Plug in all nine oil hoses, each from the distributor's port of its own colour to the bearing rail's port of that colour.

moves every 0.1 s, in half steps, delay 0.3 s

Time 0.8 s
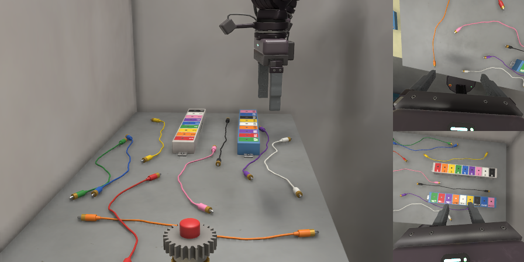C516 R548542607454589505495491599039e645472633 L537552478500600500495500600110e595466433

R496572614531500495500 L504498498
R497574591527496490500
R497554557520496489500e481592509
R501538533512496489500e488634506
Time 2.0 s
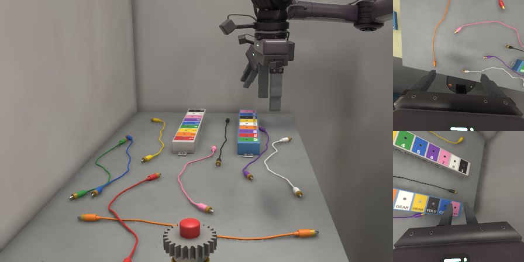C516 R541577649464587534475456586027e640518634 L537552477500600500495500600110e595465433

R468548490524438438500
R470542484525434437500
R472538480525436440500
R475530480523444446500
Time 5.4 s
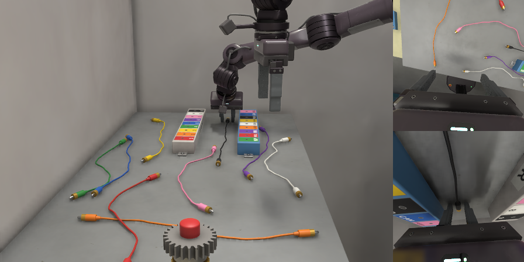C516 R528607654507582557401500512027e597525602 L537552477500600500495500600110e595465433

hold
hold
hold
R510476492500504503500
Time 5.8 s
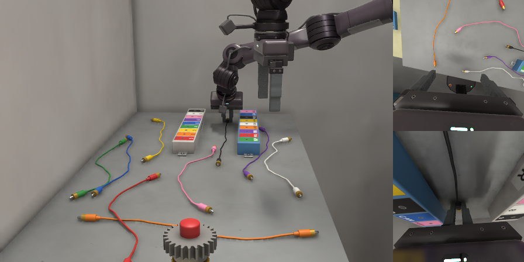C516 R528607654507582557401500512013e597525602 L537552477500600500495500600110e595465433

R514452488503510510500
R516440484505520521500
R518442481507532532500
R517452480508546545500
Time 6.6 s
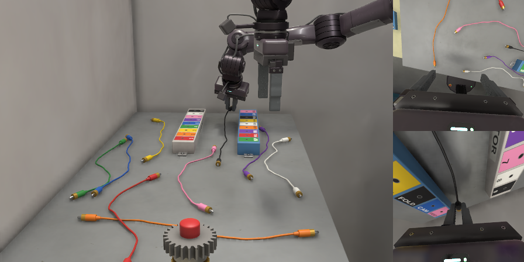C516 R531593650500580561413470539013e608527614 L537551478500600500495500600110e595465433

R514474480503558566500e545558495
R517476480499556568500e553560493
R518478481498554569500e554544499
R518482478496554568500e549528507
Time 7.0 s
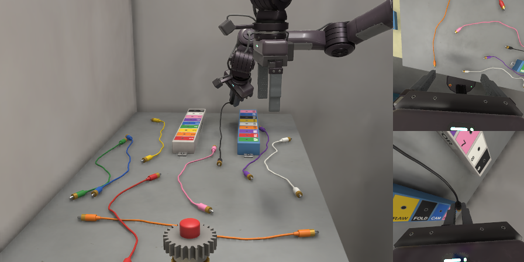C516 R533589647492575565453439564013e615533616 L537552477500600500495500600110e595466433

R518486478495552570500
R518492474492550570500
R520496472489548571500
R520498475489546571500
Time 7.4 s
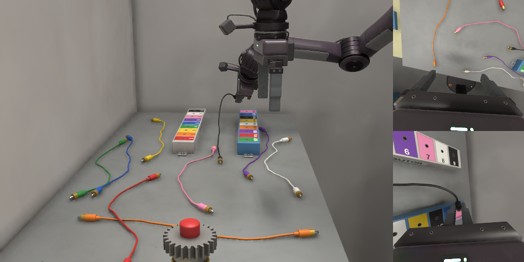C516 R536584643483570570517433572013e628544616 L537552477500600500495500600110e595465433

R520500475488542570500
R518500478488536560500
R513504482488528548500
R508510489493518531500
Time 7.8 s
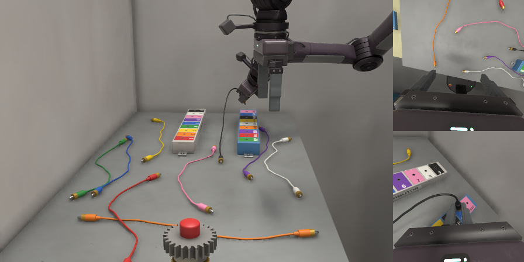C516 R541584637472562574576468556013e641542622 L537552477500600500495500600110e595466433

R507512493496510517500
R505510496
R504510498500500503500
R503506500
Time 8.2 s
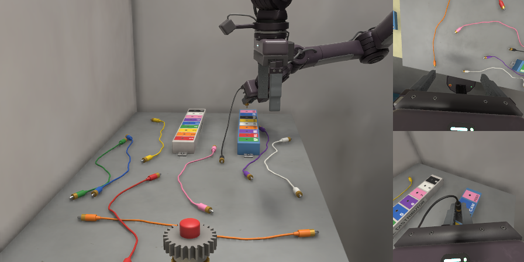C516 R543586634467558575591498541013e643538626 L537552477500600500495500600110e595466433

R501502498
hold
hold
hold
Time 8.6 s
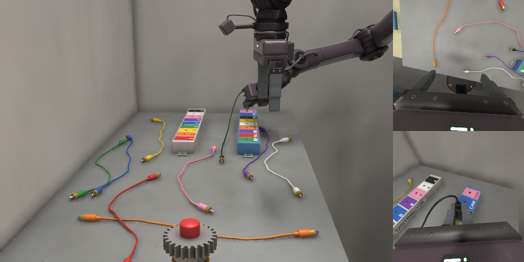C516 R543588634467557575591500541013e643537626 L537552478500600500495500600110e595466433

hold
hold
R503498500
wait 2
R501496498
hold
R503498500
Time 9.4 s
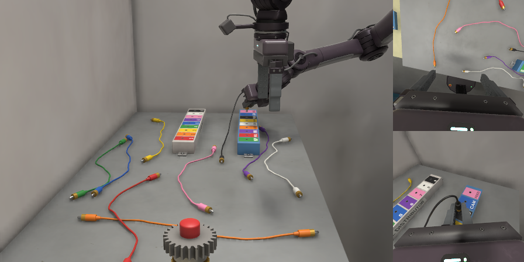C516 R543588634467557575591500541013e642537626 L537552477500600500495500600110e595466433

R503506500
R502514501
R502514501
R503512500
R504510498
R504508498
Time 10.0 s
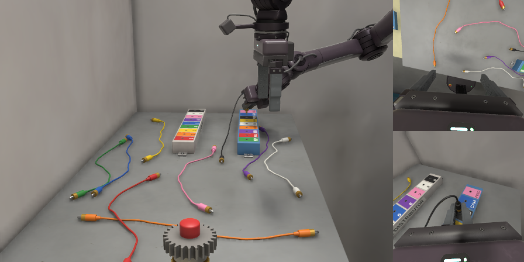C516 R543590634467557575591500541013e642536626 L537552477500600500495500600110e595466433

R504510498
R502512497
R502510497
hold
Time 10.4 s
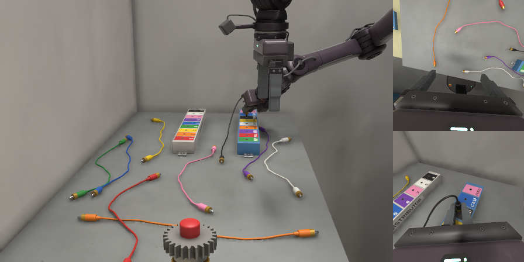C516 R543594634467557575591500541013e641536627 L537552477500600500495500600110e595466433

hold
R502510497
R503516495497500498500
R503518495
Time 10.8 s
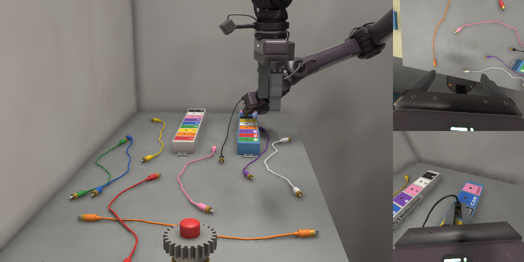C516 R543595634467557575591500541013e640535627 L537552477500600500495500600110e595466433

R503516495
hold
hold
hold
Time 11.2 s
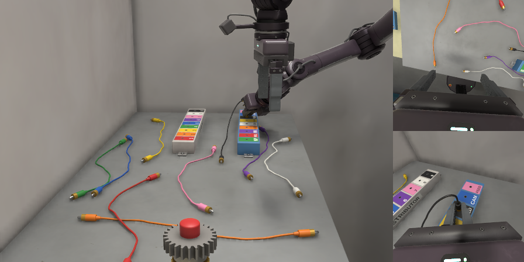C516 R543596634467557575592500540013e640536626 L537552477500600500495500600110e595466433

R502504497
R501494498498498499500
R501492498
hold
hold
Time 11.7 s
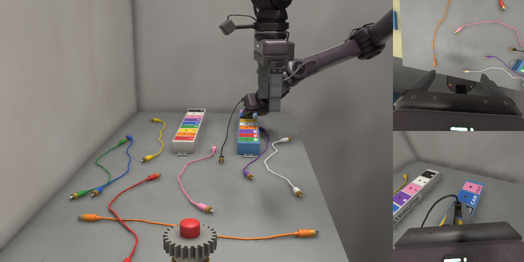C516 R543596634467557575591500540013e640536626 L537552478500600500495500600110e595466433

R501494498502500501514
R501496498
hold
hold
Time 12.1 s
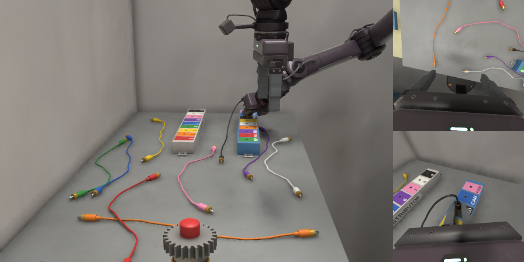C516 R543596634467558575591499541013e640536626 L537552477500600500495500600110e595466433

hold
R504500498
hold
hold
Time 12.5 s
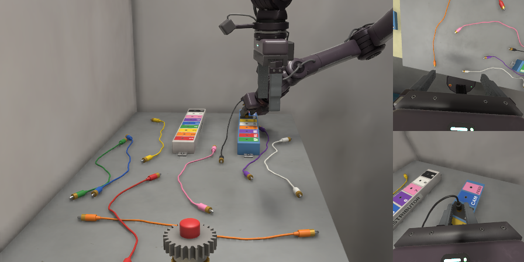C516 R542595634467557575591500541027e640536626 L537552477500600500495500600110e595465433

hold
R508476481499502502500
R511452464498504503500
R500424461495508507500
R483400469491516513500
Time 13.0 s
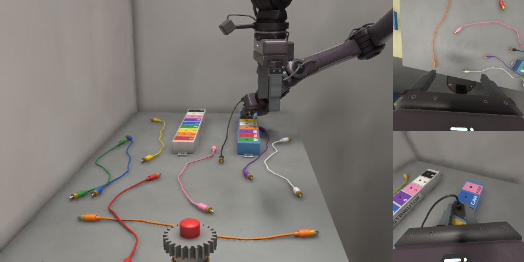C516 R543596634467557575591500541027e640536626 L537552477500600500495500600110e595466433

R465392483483526517500
R455400495473534520500e437556429
R454428499463536518500e424550420
R460460494456536513500
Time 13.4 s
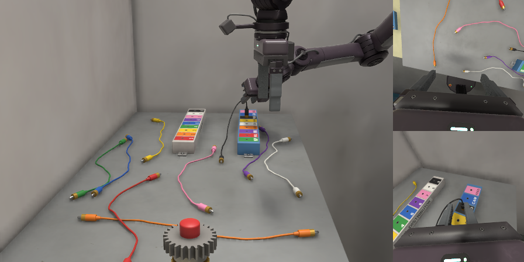C516 R542580627469559575594507534027e641542622 L537552477500600500495500600110e595466433

R468498480448532508500
R475528463441526505500
R477550442434518503500
R475562424431512501500
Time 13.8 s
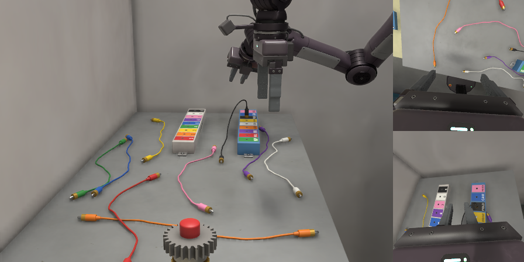C516 R531565626481577560597525500027e624555601 L536552478500600500495500600110e595466433

R474572401425504499500
R473576378421496498500
R472574358418488499500
R476568346417482500500
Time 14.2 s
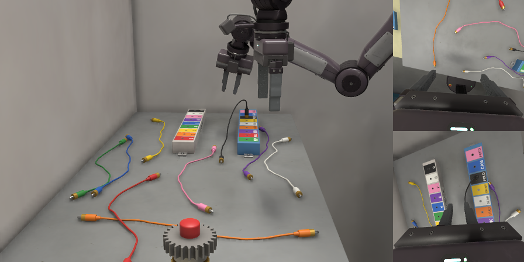C516 R525577612486598516595518476027e612557577 L537552477500600500495500600110e595465433

R483556344420478503500
R488540353428478506500
R495526382444482507500
R500518417461486504500
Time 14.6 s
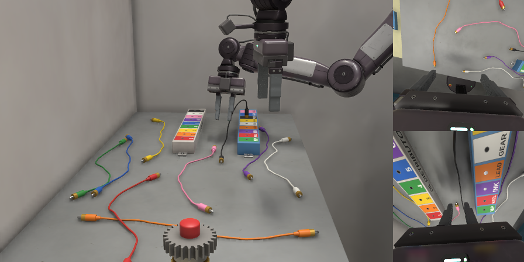C516 R519593581489588453598502480027e601550558 L537552477500600500495500600110e595465433

R502508455479492502500
R503502485492498501500
hold
hold
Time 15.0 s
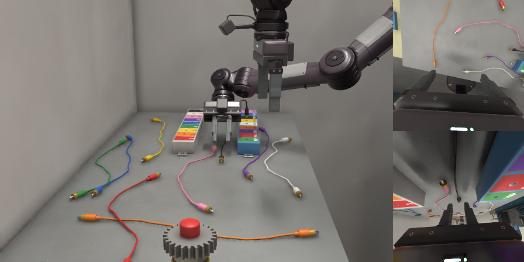C516 R517599559494564424600500492027e597545556 L537552477500600500495500600110e595465433

R503498500
hold
R502498497
R503504482
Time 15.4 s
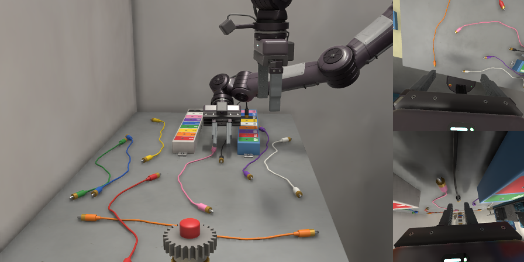C516 R517600557495561421600500493027e597544556 L537552477500600500495500600110e595465433

R501512467
R502518462500502500500
R501520467
R503520475
R503516485
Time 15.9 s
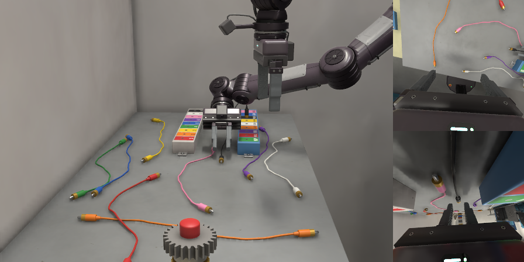C516 R517602553494561421600500493027e598545554 L537552477500600500495500600110e595465433

R503510495
R503506500
hold
hold
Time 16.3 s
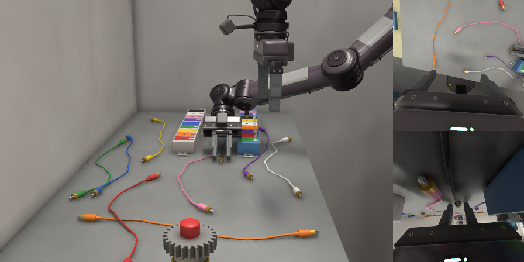C516 R517606548494561421600500492027e599546553 L537552477500600500495500600110e595465433

hold
R503500500501500498473
hold
hold
hold
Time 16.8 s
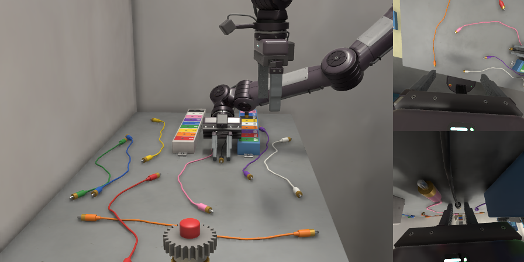C516 R517606548494561421600500492027e598546554 L537552477500600500495500600110e595465433

hold
R506500499500500500500
hold
hold
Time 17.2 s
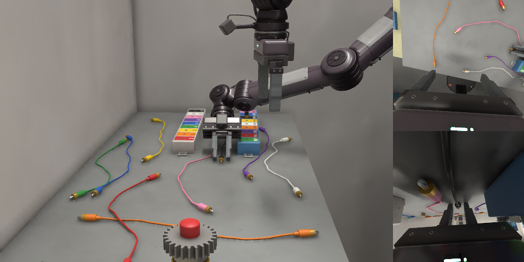C516 R516606548494562422600500492019e598546554 L537552477500600500495500600110e595466433

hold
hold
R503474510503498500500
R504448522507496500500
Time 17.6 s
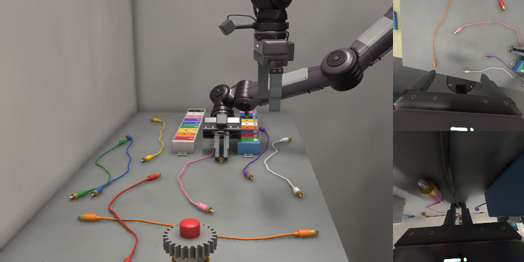C516 R516606548494562421600500492013e599546554 L537552477500600500495500600110e595465433

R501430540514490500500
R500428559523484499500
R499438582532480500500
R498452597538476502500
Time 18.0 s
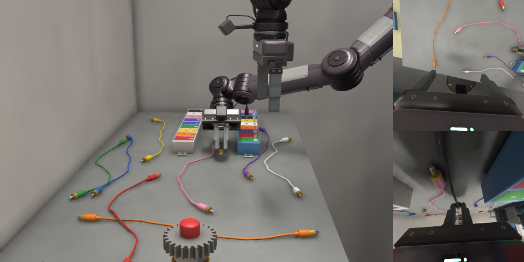C516 R517600552496565424600500494013e598545552 L536552477500600500495500600110e595465433

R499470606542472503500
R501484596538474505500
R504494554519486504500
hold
